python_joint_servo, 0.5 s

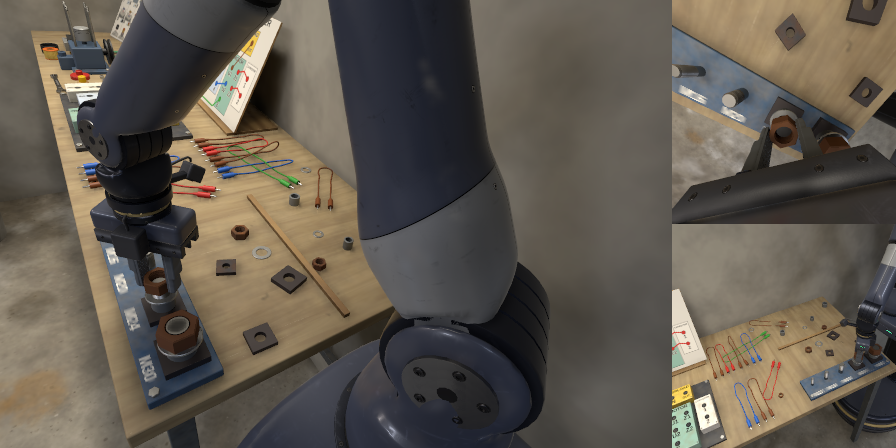R joints -20 34 104 0 42 70, 419 132 80, 0 -1 -100, -76 -65 0, 35. Torso joints 550. Base. Camera 14 225 483, 55 -59 -59, -65 -75 15
arm.servo_j([-0.354, 0.593, 1.815, -0.007, 0.734, 1.225])
arm.gripper.move(0.035)
torso.move(0.550)
base.move(0.000, 0.000, 0.000)

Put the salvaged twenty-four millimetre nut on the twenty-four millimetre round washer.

arm.servo_j([-0.355, 0.591, 1.822, -0.009, 0.719, 2.266])
arm.gripper.move(0.000)
